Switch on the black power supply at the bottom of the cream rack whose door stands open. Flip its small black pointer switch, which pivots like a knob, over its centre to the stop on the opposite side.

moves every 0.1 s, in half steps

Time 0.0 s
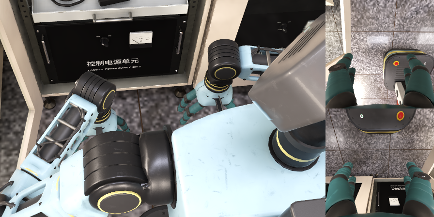C561 R543737378500600500401500486112t519434631i519566631m481566631r481434631e619688372 L477745361500600500599500514112t519566631i519434631m481434631r481566631e443695292

R502500499 L502498499
R502502499 L502502499
R502508499e500510500 L502508499e500510500
R502520499e500520500 L502520499e500522500
R500532500e500534500 L500532500e500536500
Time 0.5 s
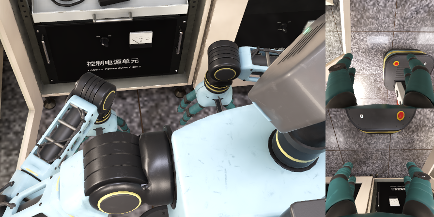C561 R543739378500600500401500486112t519434631i519566631m481566631r481434631e619689372 L477747361500600500599500514112t519566631i519434631m481434631r481566631e443696292

R500544500e500546500 L500544500e500546500
R500556500e500554500 L500556500e500554500
R502568499e500560497 L502568499e502560499
R502568499e502562499 L502566499e502560499
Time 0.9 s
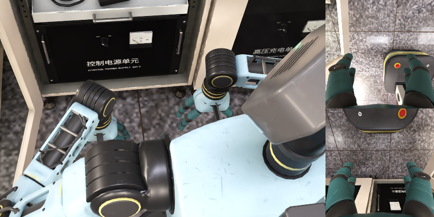C561 R543747378500600500401500486112t519434631i519566631m481566631r481434631e619696372 L477755361500600500599500514112t519566631i519434631m481434631r481566631e443704292

R502566499e502562499 L502566499e502560499
R502560499e502560499 L502560499e500560500
R502556499e500558500 L502556499e500560500
R502556499e500558500 L502556499e500558500
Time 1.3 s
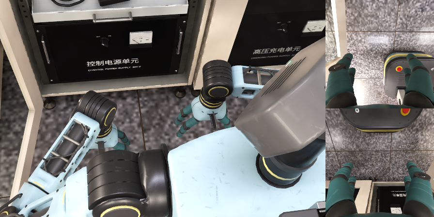C561 R543757378500600500401500486112t519434631i519566631m481566631r481434631e619706372 L477765361500600500599500514112t519566631i519434631m481434631r481566631e443713292

R502554499e500556500 L502554499e500558500
R502558499e500558500 L500556500e500558500
R502556499e500558500 L500554500e500558500
R502558499e500558500 L500558500e500558500
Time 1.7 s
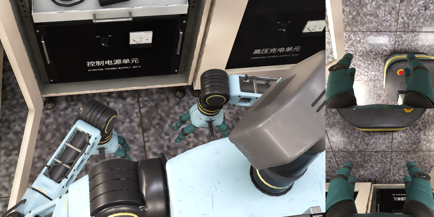C561 R543766378500600500401500486112t519434631i519566631m481566631r481434631e619714372 L477774361501600500599499514112t519566631i519434631m481434631r481566631e443722292

R502556499e500558500 L502556499e500558500
R502558499e500558500 L502558499e500558500
R500554500e500558500 L502554499e500558500
R500556500e500556500 L500554500e500558500
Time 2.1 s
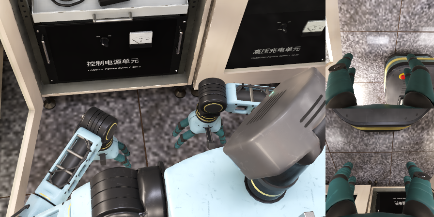C561 R543774378500600500401500486112t519434631i519566631m481566631r481434631e619723372 L477783361500600500599500514112t519566631i519434631m481434631r481566631e443731292

R500556500e500556500 L500554500e500556500
R502556499e500556500 L500554500e500556500
R502554499e500556500 L502554499e498556501
R502556499e500558500 L502556499e500558500
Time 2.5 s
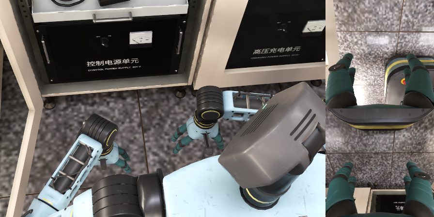C561 R543783378500600500401500486112t519434631i519566631m481566631r481434631e619732372 L477791361501600500599499514112t519566631i519434631m481434631r481566631e443739292

R500556500e500558500 L502556499e500558500
R500554500e500556500 L500556500e500558500
R500552500e500556500 L500554500e500556500
R502548499e501554502 L500548500e498554501
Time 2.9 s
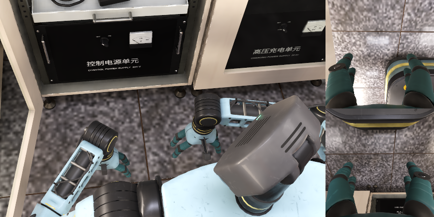C561 R543792378500600500401500486112t519434631i519566631m481566631r481434631e619741372 L477800361500600500599500514112t519566631i519434631m481434631r481566631e443748292

R502540499e500550503 L502538499e497552503
R502528499e500536503 L502526499e497538503
hold
hold
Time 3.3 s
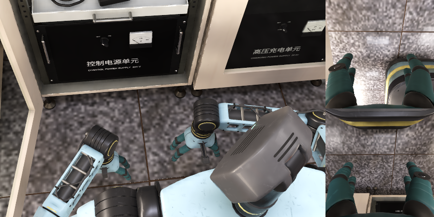C561 R543797378501600500401500486112t519434631i519566631m481566631r481434631e619747372 L477805361500600500599500514112t519566631i519434631m481434631r481566631e443755292

hold
hold
L499500508504498499500t500492500i500508500m500508500r500492500
L500496521511496498500t500488500i500512500m500512500r500488500
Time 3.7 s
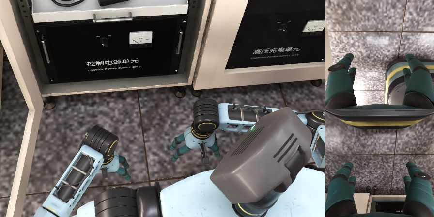C561 R543797378501600500401500486112t519434631i519566631m481566631r481434631e619747372 L477805361501600501599499514107t519561631i519438631m481438631r481562631e443755292

L500494545524490495500t500489500i500512500m500512500r500488500
L501490568535486491500t500489500i500511500m500511500r500489500
L500488585543482489500t500489500i500511500m500511500r500489500
L499486594549482489500t500489500i500511500m500511500r500489500
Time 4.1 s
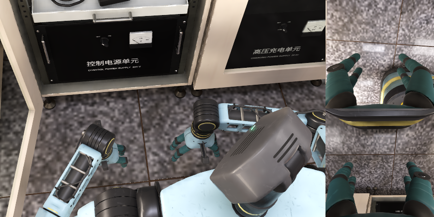C561 R543797378500600500401500486112t519434631i519566631m481566631r481434631e619747372 L477804372505598518597492521079t519547631i519452631m481452631r481548631e444756292

L499484596552480489500t500489500i500511500m500511500r500489500
L501484598553480488500t500489500i500511500m500511500r500489500
L501484598553480488500t500489500i500511500m500511500r500489500
L503484598553480488500t500488500i500511500m500511500r500489500
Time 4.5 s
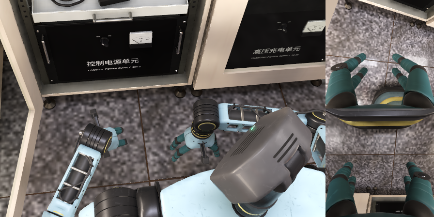C561 R543797378500600500401500486112t519434631i519566631m481566631r481434631e619748372 L477802387507590544594479527052t519533631i519464632m481464632r481536632e449760291

L503484598553480488500t500488500i500512500m500512500r500488500e537528502
L502486599553480488500t500488500i500512500m500512500r500488500
L502486599553480488500t500494499i500512499m500512499r500488499
L502486599553480488500t500496499i500506499m500506499r500494499
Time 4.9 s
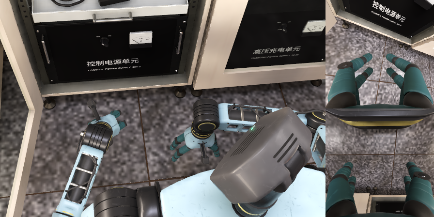C561 R543797378500600500401500486112t519434631i519566631m481566631r481434631e619748372 L477800403507574567589465529027t519521631i519478631m481478631r481522631e455765292

L503486598553480488500t500497499i500503499m500503499r500497499
L503486598553480488500t500493498i500508497m500508497r500492497
L503486598553480488500t500498500i500504499m500504499r500496499
L502486599553478488500t500495498i500511497m500511497r500489497e579532542
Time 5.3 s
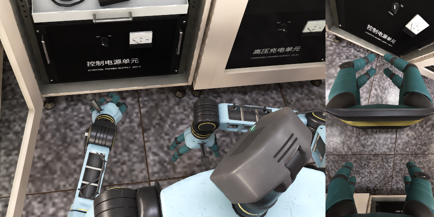C561 R543797378500600500401500486112t519434631i519566631m481566631r481434631e619748372 L477797419503553585583452527017t519516630i519483629m481483629r481517629e465770296

L502486599552478486500t500501501i500500501m500500501r500500501e584530551
L505486600552480489500t500503501i500496502m500496502r500504502
L506488598552480489500
L506488598552480489500
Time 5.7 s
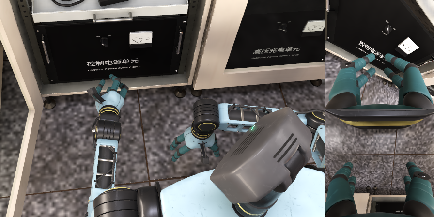C561 R543797378500600500401500486112t519434631i519566631m481566631r481434631e619748372 L477795435496529596577440521020t519518631i519482631m481482631r481518631e478775305

L508488600550480488500
L508488597549480486500
L510490579540484489500
L511492555530488492500
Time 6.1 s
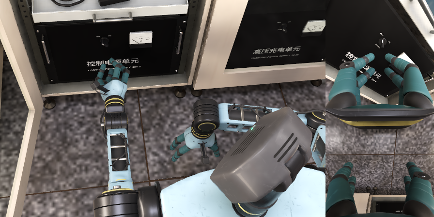C561 R543797378500600500401500486112t519434631i519566631m481566631r481434631e619748372 L477793450488505599571431513022t519519631i519481631m481481631r481519631e492774319

L508494530
hold
hold
L501498502
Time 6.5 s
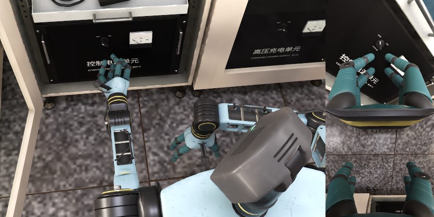C561 R543797378500600500401500486112t519434631i519566631m481566631r481434631e619748372 L478792452485500599570429510022t519519631i519481631m481481631r481519631e495772325

hold
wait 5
L499496498
hold
hold
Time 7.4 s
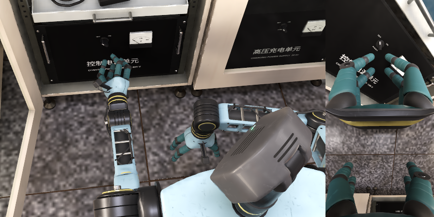C561 R543797378500600500401500486112t519434631i519566631m481566631r481434631e619748372 L477792452485500599570429511022t519519631i519481631m481481631r481519631e495772325

hold
L491494524
L483488547
L479484567
L478486569t500496500i500505500m500505500r500495500
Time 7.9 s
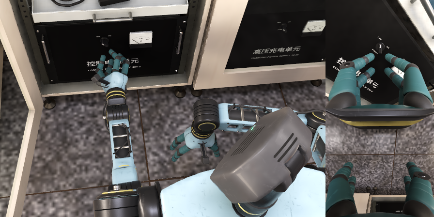C561 R543797378500600500401500486112t519434631i519566631m481566631r481434631e619748372 L475791458485500599570429510022t519519631i519481631m481481631r481519631e493769331

L483490557
L489492542t500496500i500505500m500505500r500495500
L494494527t500496500i500505500m500505500r500495500
L498496515t500496500i500505500m500505500r500495500
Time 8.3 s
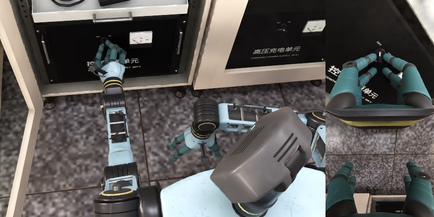C561 R543797378500600500401500486112t519434631i519566631m481566631r481434631e619748372 L473790466485500599570429510011t519514631i519486631m481486631r481514631e491764340

Lt500498500i500501500m500501500r500498500
Lt500496499i500508497m500508497r500492497
Lt500492496i500515493m500514493r500486493
Lt500490495i500517492m500516492r500485492
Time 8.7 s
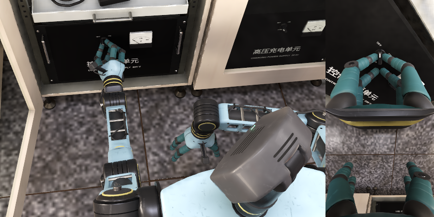C561 R543797378500600500401500486112t519434631i519566631m481566631r481434631e619748372 L473790467485500599570429511005t519511630i519490631m481493629r481506629e490763341

Lm500512494r500488494
Lt500490496i500517492m500512494r500488494
Lt500489496i500518491m500514493r500486493
Li500519491
L500498497501500504500
L499500498499500520500t500490496i500518492m500513494r500487494
L496502498496500541500t500491496i500516492m500512494r500488494
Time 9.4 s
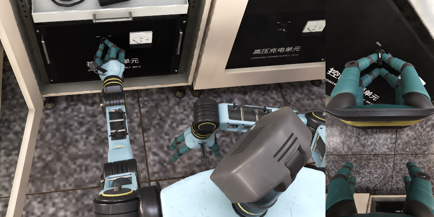C561 R543797378500600500401500486112t519434631i519566631m481566631r481434631e619748372 L473790467485500599573433511004t519510630i519490631m481494629r481505629e490763341

L490504498490500567500t500492496i500515493m500511495r500490495
L486504496487500591500t500493497i500514494m500510496r500491496
L483504496484500612500i500513494m500509496
L480502496482500625500r500492496
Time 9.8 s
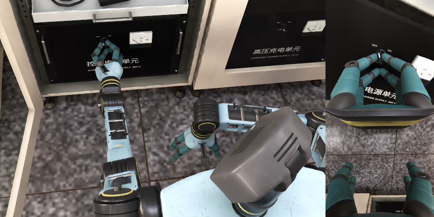C561 R543797378500600500401500486112t519434631i519566631m481566631r481434631e619748372 L471791466485500599596475514004t519510630i519490631m481494629r481506629e490763342

L479498494481500631500
L479494494480500632500t499493497i500512494m500508496r500492496e507496505
L480492496482500628500e508496503
L483490496482500622500i500512495
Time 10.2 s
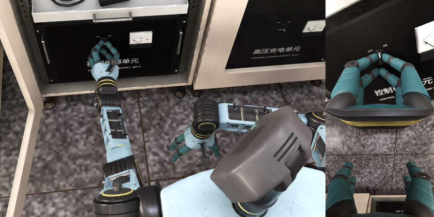C561 R543797378500600500401500486112t519434631i519566631m481566631r481434631e619747372 L468791466486500599589544513004t519511630i519491630m481494629r481506629e491762342

L486488496486500608500
L489488496487500591500
L492492497490500562500
hold
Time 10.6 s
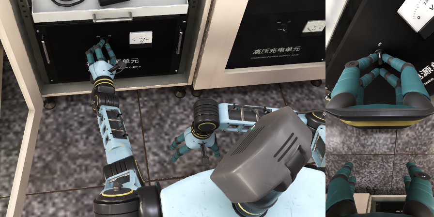C561 R543797378500600500401500486112t519434631i519566631m481566631r481434631e619748372 L466789466486500599559580509004t518511630i519490631m481494629r481506629e492762342

hold
L499498498
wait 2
L500498497t500496498i500506497m500504498r500496498
L500498494t500499500i500499500m500499500r500499500
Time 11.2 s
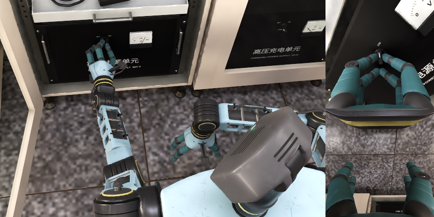C561 R543797378500600500401500486112t519434631i519566631m481566631r481434631e619748372 L466789466486500599557582508005t519511630i519490631m481494629r481506629e492763342

L501498486t500502500i500498500m500498500r500502500
L503498473t500504500i500496500m500496500r500504500
L506498452t500511500i500489500m500488501r500512501
L510498430t500519500i500482500m500480501r500520501
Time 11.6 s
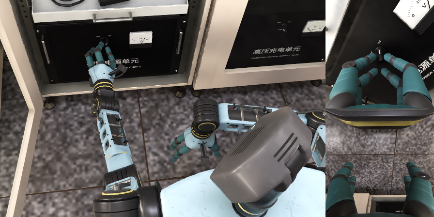C561 R543797378500600500401500486112t519434631i519566631m481566631r481434631e619748372 L466790461486501599557582508020t519519631i519483631m481486630r481513630e492766337

L513498412t500514500m500482501r500518501
L518496405r500513501
L516496415503500500500t500501500m500494500
L513496430
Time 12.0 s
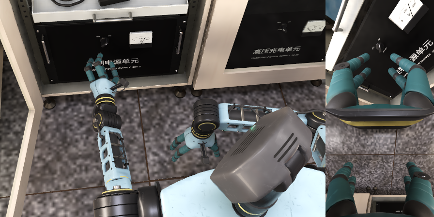C561 R543797378500600500401500486112t519434631i519566631m481566631r481434631e619748372 L469789448486501599557582508043t519530631i519470631m481471631r481529631e492773321

L509498455
L505498475r500501500
hold
hold
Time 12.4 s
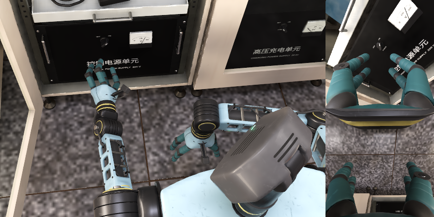C561 R543797378500600500401500486112t519434631i519566631m481566631r481434631e619748372 L469789443486500599557582508043t519530631i519470631m481470631r481530631e493774316

hold
hold
hold
hold
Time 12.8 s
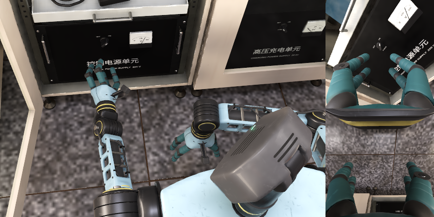C561 R543797378500600500401500486112t519434631i519566631m481566631r481434631e619748372 L469789443486500599557582509043t519530631i519470631m481470631r481530631e493774315

hold
hold
hold
hold
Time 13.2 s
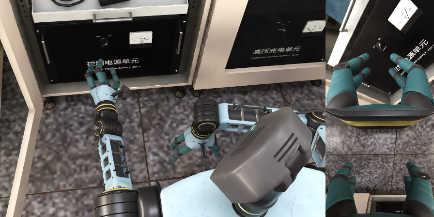C561 R543797378500600500401500486112t519434631i519566631m481566631r481434631e619748372 L469789443486500599557582509043t519530631i519470631m481470631r481530631e493774315

done
